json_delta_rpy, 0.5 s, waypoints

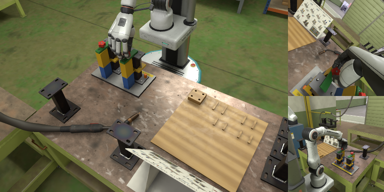R 562 105 244, 0 0 -100, 98 20 0, 25, tips 14 43 175, 31 86 177, 5 93 179, -17 85 173, -39 88 155. Base. Camera 1265 732 981, -52 -40 -76, -56 82 -5

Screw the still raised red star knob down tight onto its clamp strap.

{"arm": {"position": {"x": 1.2, "y": -1.4, "z": 0.7}, "rotation": {"roll": -0.5, "pitch": 0.3, "yaw": -21.6}, "grip": 0.07, "thumb": {"thumb_x": 16.6, "thumb_y": 38.4, "thumb_z": -14.2}, "index": {"index_x": -2.1, "index_y": -16.9, "index_z": -6.1}, "middle": {"middle_x": 0.5, "middle_y": -15.7, "middle_z": -5.4}, "ring": {"ring_x": 0.0, "ring_y": -0.1, "ring_z": 0.0}, "little": {"little_x": 0.1, "little_y": 0.0, "little_z": 0.0}}, "base": {"forward": 0.5, "left": -0.4, "turn_left": -0.1}}
